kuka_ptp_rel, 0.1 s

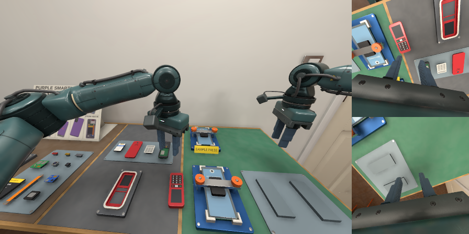R joints 134 49 -127 88 -63 91 132, 479 -320 967, -1 0 -100, 98 -21 0, 41. L joints 105 24 -81 99 106 -102 -130, 410 52 963, 0 0 -100, 48 88 0, 41. Torso joints 247. Base. Camera 121 7 1208, 90 7 -43, 8 -100 0

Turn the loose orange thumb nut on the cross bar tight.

R: PTP_REL {A1 0.02, A2 -0.06, A3 0.02, A4 -0.07, A5 0.04, A6 0.06, A7 -0.01}
L: PTP_REL {A1 1.95, A2 1.17, A3 -1.81, A4 -0.34, A5 1.25, A6 0.44, A7 0.04}
